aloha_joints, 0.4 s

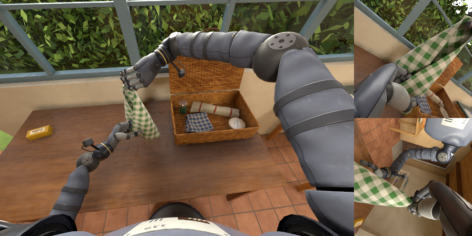R joints 102 1 -117 54 9 75 6, 521 176 458, 6 90 -42, -100 6 0, 0, tips 16 49 124, 23 57 127, 4 45 125, -12 47 122, -28 49 109. L joints -19 23 3 114 88 -30 17, 463 176 256, 32 -93 -17, -95 -32 -1, 24, tips 15 -27 125, 21 -66 126, 4 -66 126, -12 -67 122, -28 -69 109. Torso joints 860. Base. Head 0 52. Camera 126 0 765, 62 0 -79, 0 -100 0
[-0.324, 0.400, 0.052, 1.990, 1.543, -0.521, 0.305, 0.25, 0.015, -0.027, 0.125, 0.021, -0.066, 0.126, 0.004, -0.066, 0.126, -0.012, -0.067, 0.122, -0.028, -0.069, 0.109, 1.779, 0.010, -2.048, 0.942, 0.161, 1.310, 0.101, 0.00, 0.016, 0.049, 0.124, 0.023, 0.057, 0.127, 0.004, 0.045, 0.125, -0.012, 0.047, 0.122, -0.028, 0.049, 0.109, 0.860, 0.000, 0.000, 0.000, 0.001, 0.907]

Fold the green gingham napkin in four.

[-0.324, 0.394, 0.080, 1.940, 1.638, -0.558, 0.202, 0.25, 0.015, -0.027, 0.124, 0.021, -0.066, 0.125, 0.004, -0.067, 0.126, -0.013, -0.067, 0.122, -0.028, -0.069, 0.109, 1.779, 0.009, -2.049, 0.941, 0.161, 1.311, 0.101, 0.00, 0.017, 0.068, 0.116, 0.020, 0.040, 0.121, 0.004, 0.041, 0.122, -0.012, 0.047, 0.122, -0.028, 0.049, 0.109, 0.860, 0.000, 0.000, 0.000, 0.001, 0.907]
